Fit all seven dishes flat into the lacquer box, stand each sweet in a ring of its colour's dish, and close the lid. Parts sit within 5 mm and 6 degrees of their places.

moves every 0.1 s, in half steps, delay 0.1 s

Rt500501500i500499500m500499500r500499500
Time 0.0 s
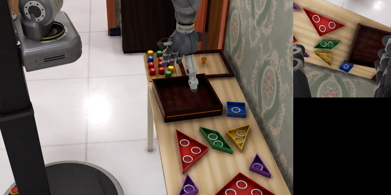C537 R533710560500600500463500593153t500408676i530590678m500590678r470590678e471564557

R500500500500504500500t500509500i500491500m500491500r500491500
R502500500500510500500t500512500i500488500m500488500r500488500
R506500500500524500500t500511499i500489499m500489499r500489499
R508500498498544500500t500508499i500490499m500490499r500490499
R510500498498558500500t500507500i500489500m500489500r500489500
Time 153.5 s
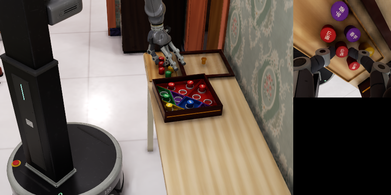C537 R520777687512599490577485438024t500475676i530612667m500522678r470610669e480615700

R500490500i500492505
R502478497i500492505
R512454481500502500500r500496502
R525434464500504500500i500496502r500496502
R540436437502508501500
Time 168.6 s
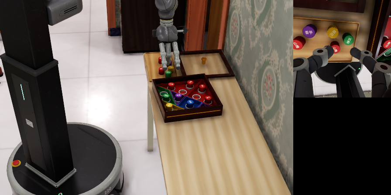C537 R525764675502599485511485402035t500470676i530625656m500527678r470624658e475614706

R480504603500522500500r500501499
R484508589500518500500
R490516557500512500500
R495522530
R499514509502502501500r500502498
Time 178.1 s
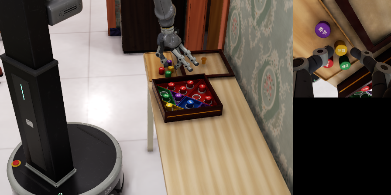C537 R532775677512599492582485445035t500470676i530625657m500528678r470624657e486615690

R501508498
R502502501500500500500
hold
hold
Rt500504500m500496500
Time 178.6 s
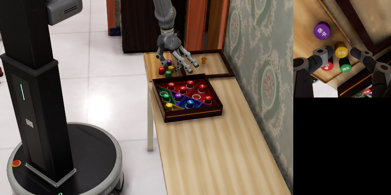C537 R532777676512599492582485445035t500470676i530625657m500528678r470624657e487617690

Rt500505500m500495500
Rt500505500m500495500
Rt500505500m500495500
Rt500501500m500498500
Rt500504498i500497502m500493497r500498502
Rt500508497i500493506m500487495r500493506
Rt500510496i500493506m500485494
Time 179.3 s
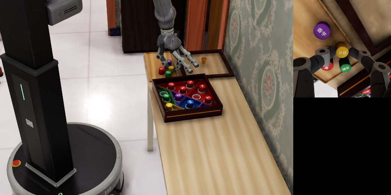C537 R532777676512599492582485445026t500474676i530624658m500523678r470624657e487617690

Ri500492506r500492506
Rt500510497i500492506m500486496r500492506
Ri500492506r500492506
Ri500492505r500492505
Ri500492505r500492505
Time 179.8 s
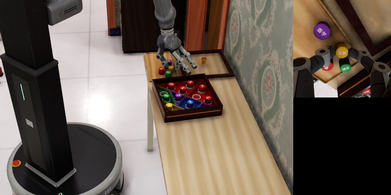C537 R532777676512599492582485445024t500475675i530613667m500522678r470613666e487617690

R500498500i500492505m500486495r500492505
R500490500i500492505r500492505
R498478499i500492504r500492504
R500452493500498500500
R500432481500494500500
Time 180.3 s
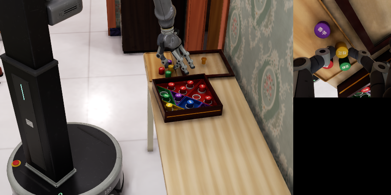C537 R532775676512599492582485445024t500475676i530601674m500522678r470601674e486615690

R502436452500484500500i500497501r500496501
R501454420499476502500
R504476401499470502500
R502492392500466500500
R502498388502464501500
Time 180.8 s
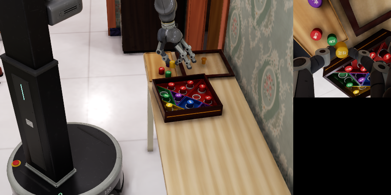C537 R532761660514599494591485461024t500475676i530595676m500522678r470594676e487601673

R503498386502464501500
R503500386500464500500
R502500388500464500500
R502500388500466500500
R503500386500466500500
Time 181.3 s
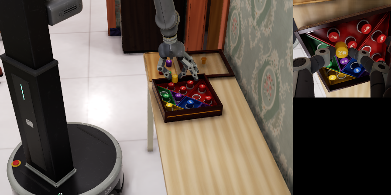C537 R533761629515599499599485495024t500475676i530595676m500522678r470594676e490599636

R503500386500464500500
R502498388502466501500
R500500398502470501500
R502502414501474498500
R502508444499482497500
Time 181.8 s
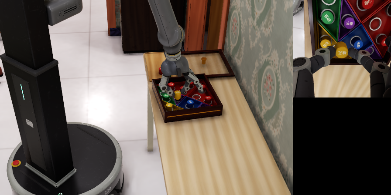C537 R534761599514599504595486528024t500475676i530595676m500522678r470594676e482603605

R501514472500492500500
R501512491500498500500
hold
R499498502498500499500
hold
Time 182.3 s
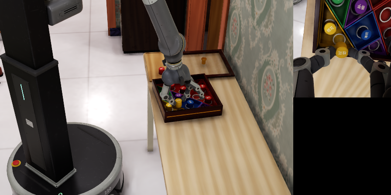C537 R534763590514599506592485536024t500475676i530595676m500522678r470594676e479608597

R502502501
R500512500
R499522502
R501528503
R502532501
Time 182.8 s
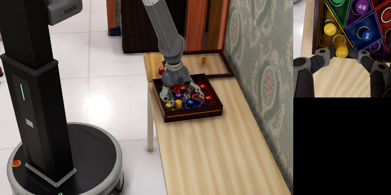C537 R534766591514599505592485536024t500475676i530595676m500522678r470594676e480609598

R500530500
R500526500
R500520500
R500512500
hold
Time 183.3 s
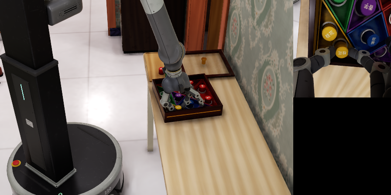C537 R534773591514599505592485536024t500475676i530595676m500522678r470594676e483616597

R500500500
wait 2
Rt500505499m500493498
R498498499t500501500m500499500
Rt500499500m500501500
R500498500t500497500m500503500
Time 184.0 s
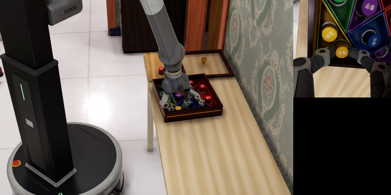C537 R534774591514599505592485536025t500474676i530595676m500523678r470594676e483616597

Rt500496500m500503500
Ri500502499m500503500r500502499
Ri500512494r500512494
R500498500i500517491m500502500r500517491
R499488502500498500500i500516490r500521488
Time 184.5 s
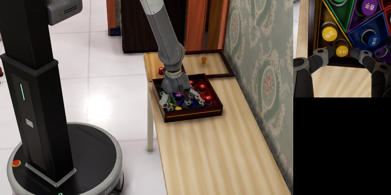C537 R534774591514599505592485536033t500471676i530598675m500527678r470597675e483616597

R498476511500496500500i500516489r500515491
R494462532500488500500i500513490r500512491
R491454556500478500500i500510492r500508493
R486468581502468501500r500506495
R483486603501460503500i500503497
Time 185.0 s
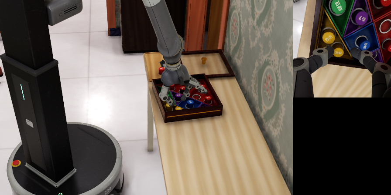C537 R533766597514599506588485545035t500470676i530622660m500528678r470620660e481608600

R482498611499456502500
R482500614500456500500
R482500611500456500500
R482500611500456500500
R481500613502456501500
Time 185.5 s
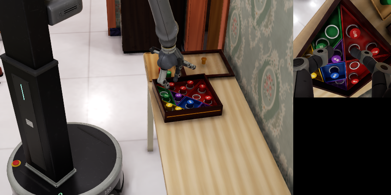C537 R528764628510599511563485577035t500470676i530624657m500528678r470625657e486604614

R481500613502454501500
R483500612500456500500
R482500614500456500500
R481502604500460500500
R484508585500466500500
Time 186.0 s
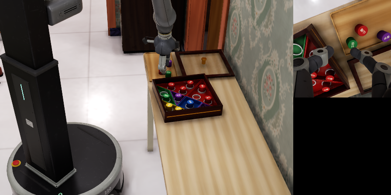C537 R523764659504599514524485596035t500470676i530624657m500528678r470624657e491603632

R491516556500478500500
R495520530502488501500
R500514512
hold
hold
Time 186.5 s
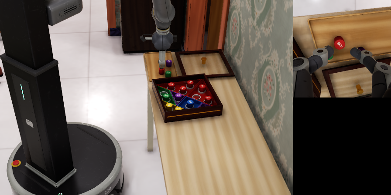C537 R521768673501599515506485599035t500470676i530624657m500528678r470624657e494607641

hold
R498514499
R498526499
R500532500
R500532500
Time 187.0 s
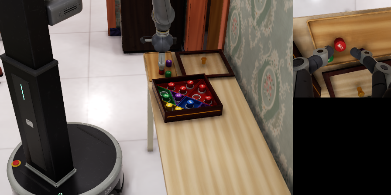C537 R520771673501599515506485599035t500470676i530624657m500528678r470624657e495609641

R499526497
R500518500
R502508501
hold
hold
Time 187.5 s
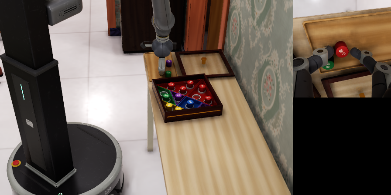C537 R520777673501599515506485599035t500470676i530624657m500528678r470624657e497615642

Rt500505500m500495500
hold
Rt500506500m500495500
Rt500506500m500495500
Rt500502499i500500501m500496499
Rt500505498i500497503m500490497r500498502
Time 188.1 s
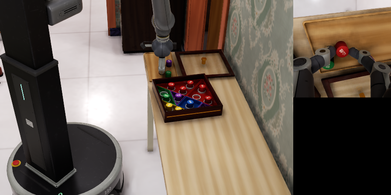C537 R520777673501599515506485599026t500475676i530625657m500524679r470624657e497615642

Rt500508496i500493506m500485494r500493506
Rt500510496i500493506m500485494r500491508
Rt500511497i500492506m500485495r500491507
Ri500492506r500491506
Ri500492506r500493505
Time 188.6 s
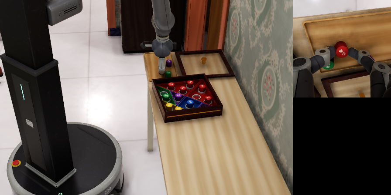C537 R520777673501599515506485599024t500475676i530616664m500522678r470614666e497615642

Rt500510497i500492505
Ri500492505r500501499
R500498500i500492505
R500488500i500492505
R500474500i500492505
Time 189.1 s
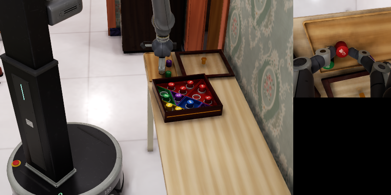C537 R520777673501599515506485599024t500476676i530605672m500522678r470604673e496615642

R505450492500494500500
R513430480500486500500e477444473
R533436452500468500500e478462441
R548456431499448502500e485496408
R564480410499438502500e490526396
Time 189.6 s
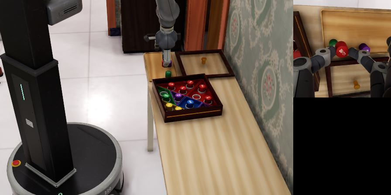C537 R525762666499599514487485598024t500476676i530598676m500522678r470603673e492604635

R570494405500434500500e493546406
R566500407500432500500e496554424
R566500407500432500500e499554442
R565502409500434500500e500556455
R565502409500434500500e496568450
